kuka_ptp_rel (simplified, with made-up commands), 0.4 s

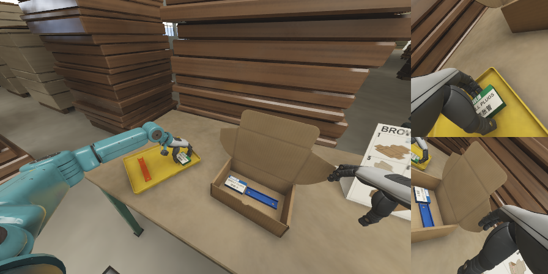R joints 102 70 -88 134 58 -58 46, 478 -212 1013, 20 3 -98, 88 44 19, 88, tips 15 -4 125, 21 98 125, 4 99 125. L joints 54 58 -50 88 72 -52 -6, 570 344 839, 0 0 -100, -89 45 0, 55, tips 15 -11 125, 21 -82 126, 5 -80 125. Torso joints 266. Base. Head 24 37. Camera 164 36 1336, 73 33 -59, 41 -91 0

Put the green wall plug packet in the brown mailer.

R: GRIP(88.1)
L: GRIP(43.4)
L: SET_thumb({thumb_x 0.0, thumb_y -1.8, thumb_z 0.0})
L: SET_index({index_x 0.0, index_y 4.3, index_z 0.0})
L: SET_middle({middle_x -0.5, middle_y 3.1, middle_z 0.1})
